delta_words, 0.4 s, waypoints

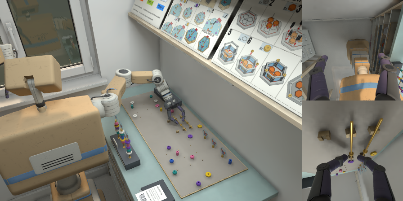R 125 955 1195, 41 76 -50, 89 -23 39, 24, tips 0 -21 146, 0 19 147. L -734 681 1149, 0 100 0, 91 0 42, 126, tips 0 75 146, 0 -74 147. Base. Camera 1001, -3 56 83, 100 5 0

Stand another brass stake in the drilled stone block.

R down 19 away 1 ccw 1 close 15t500508501i500492500 L right 0 tipaway 0 B500500500
